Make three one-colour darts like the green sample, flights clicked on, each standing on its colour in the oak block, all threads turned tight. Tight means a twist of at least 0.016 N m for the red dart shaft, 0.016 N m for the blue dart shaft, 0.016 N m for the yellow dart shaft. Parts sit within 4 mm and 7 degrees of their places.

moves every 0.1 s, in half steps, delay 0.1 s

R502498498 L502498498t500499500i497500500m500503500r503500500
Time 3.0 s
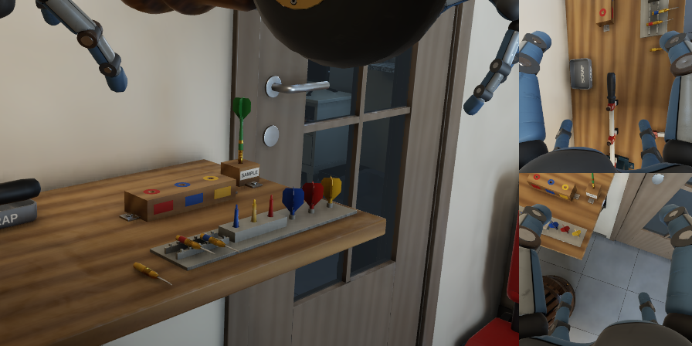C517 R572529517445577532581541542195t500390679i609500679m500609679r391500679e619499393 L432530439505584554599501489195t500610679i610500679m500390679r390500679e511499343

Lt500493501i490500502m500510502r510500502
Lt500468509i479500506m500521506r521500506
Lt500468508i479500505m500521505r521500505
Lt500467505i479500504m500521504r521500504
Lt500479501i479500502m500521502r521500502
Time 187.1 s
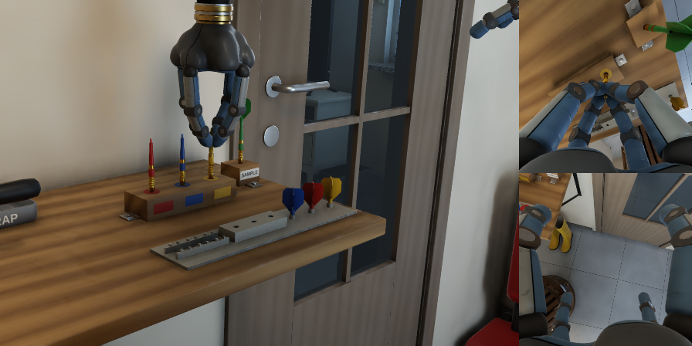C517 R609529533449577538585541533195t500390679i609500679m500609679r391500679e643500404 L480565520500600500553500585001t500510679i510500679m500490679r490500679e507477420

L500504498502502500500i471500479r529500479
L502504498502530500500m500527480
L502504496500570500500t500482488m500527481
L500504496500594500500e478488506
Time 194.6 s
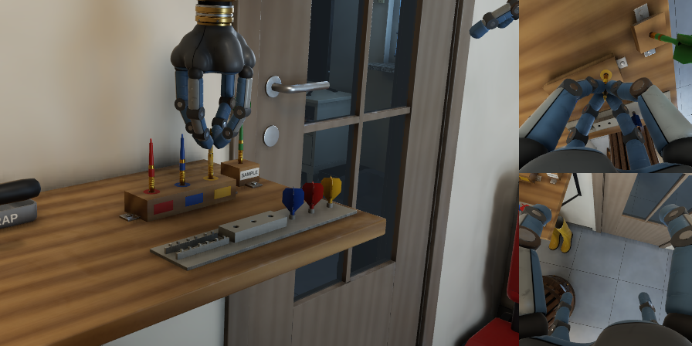C517 R609529533449577538585540533195t500390679i609500679m500609679r391500679e643499404 L481565520500600500540500592007t500513679i513500680m500487679r487500679e508477421

Lt500495500i493500499m500506500r507500499
Lt500497498i494500497m500505497r506500497
Lt500490493i483500489m500516489r516500489
Lt500483488i473500481m500525481r526500481
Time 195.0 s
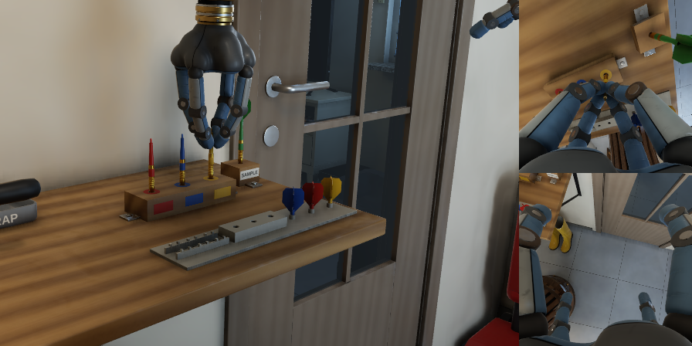C517 R609529533449577538585541533195t500390679i609500679m500609679r391500679e643499404 L481565520500600500540500592003t500511680i511500681m500489680r489500681e508477421

Lt500480486i470500478m500529479r530500478
Lt500481487m500528480r529500479
L500500496
L500504496500506500500t500482488
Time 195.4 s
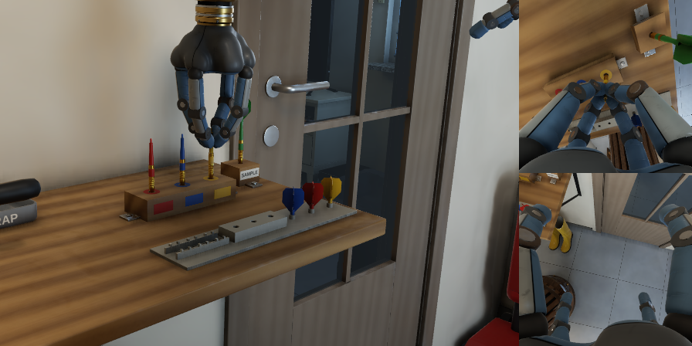C517 R609529533449577538585540533195t500390679i609500679m500609679r391500679e643499404 L481565520500600500540500592000t500509678i509500679m500490678r490500679e508477421

L500504498500538500500
L500502498500576500500
L500502496500594498500
L500502496500598498500
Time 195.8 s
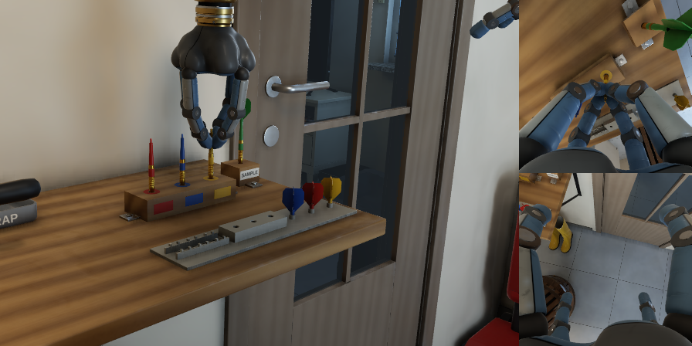C517 R609529533449577538585541533195t500390679i609500679m500609679r391500679e643499404 L480566521499600500565501576000t500509678i509500679m499490678r490500679e507476421

L500502496500598500500e478492502
L502502496500598500500
L500502496500600498500
L500502496500600498500
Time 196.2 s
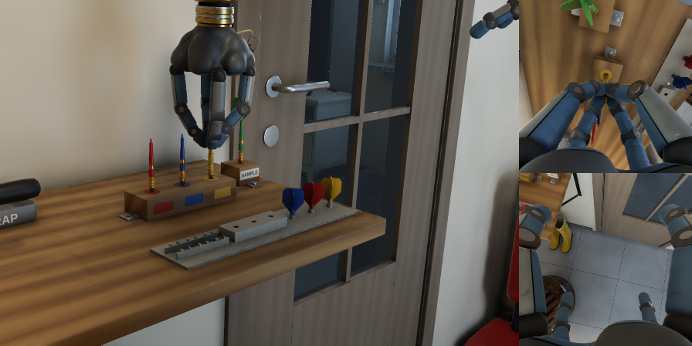C517 R609529533449577538585541533195t500390679i609500679m500609679r391500679e643500404 L481566520499600500599501513000t500509678i509500679m499490678r490500679e503476420

L500502496500598500500
L500502496500598500500
L500502496500598500500e478486508
L500502496500598498500
